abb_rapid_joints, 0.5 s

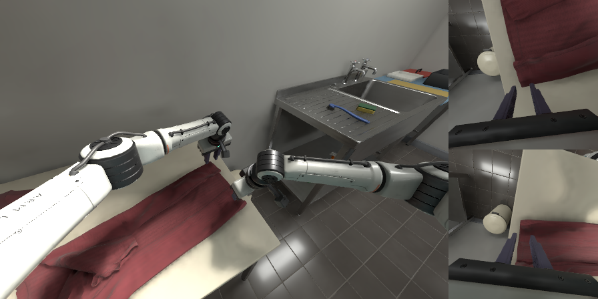R joints 72 33 -90 111 57 -72 48, 463 -59 53, 29 19 -94, -54 84 0, 36. L joints 78 -1 -91 44 63 -77 82, 648 62 52, 29 18 -94, -53 85 0, 37. Torso joints 403. Base. Head 0 42. Camera 154 0 559, 74 0 -67, 0 -100 0
T_ROB_R: MoveAbsJ [71.7,33.4,-89.9,110.6,57.1,-72.0,48.1], vmax, fine, tool0;
T_ROB_R: g_MoveTo 36.0;
T_ROB_L: MoveAbsJ [78.5,-1.4,-91.4,43.6,62.7,-77.4,81.9], vmax, fine, tool0;
T_ROB_L: g_MoveTo 36.8;
Set_torso [402.8];
Set_base [0.0,0.0,0.0];
Set_head [0.0,42.1];

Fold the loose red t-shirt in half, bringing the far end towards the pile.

T_ROB_R: MoveAbsJ [67.8,32.5,-91.8,107.8,52.8,-68.8,48.0], vmax, fine, tool0;
T_ROB_R: g_MoveTo 28.0;
T_ROB_L: MoveAbsJ [74.9,-2.9,-92.0,40.7,60.8,-74.2,81.9], vmax, fine, tool0;
T_ROB_L: g_MoveTo 27.8;
